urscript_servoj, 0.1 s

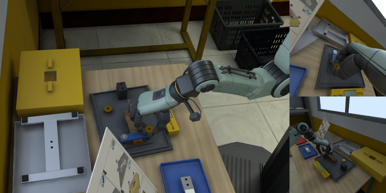R joints -37 2 116 -18 -86 27, 495 257 75, -1 -1 -100, 99 10 -1, 20, tips 21 36 148, 30 75 149, 8 75 149, -13 49 73. Torso joints 668. Base. Camera 444 924 951, 8 -67 -74, -98 -20 8
servoj([-0.6528, 0.0401, 2.0242, -0.3206, -1.5044, 0.4750])
rq_move(210)
set_thumb([0.021, 0.036, 0.148])
set_index([0.030, 0.075, 0.149])
set_middle([0.008, 0.075, 0.149])
set_ring([-0.013, 0.049, 0.073])
set_torso([0.668])
set_base([0.000, 0.000, 0.0000])

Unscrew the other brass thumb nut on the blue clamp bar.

servoj([-0.5515, 0.0231, 2.0438, -0.0941, -1.4317, 0.1441])
rq_move(243)
set_thumb([0.021, 0.051, 0.144])
set_index([0.029, 0.068, 0.148])
set_middle([0.008, 0.070, 0.147])
set_ring([-0.013, 0.050, 0.070])
